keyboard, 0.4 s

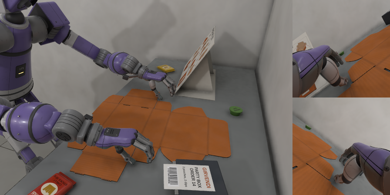R -15 453 478, 53 85 -5, 84 -53 -8, 44, tips 15 18 124, 21 76 125, 4 76 125, -12 77 122. L 92 454 874, 48 85 -22, -77 53 36, 44, tips 14 -18 124, 21 -76 126, 4 -77 125, -12 -77 122. Base. Camera 1336, 0 47 88, 100 0 0

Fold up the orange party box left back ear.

R> f7 L> f7 z2 thumb 1 1 1
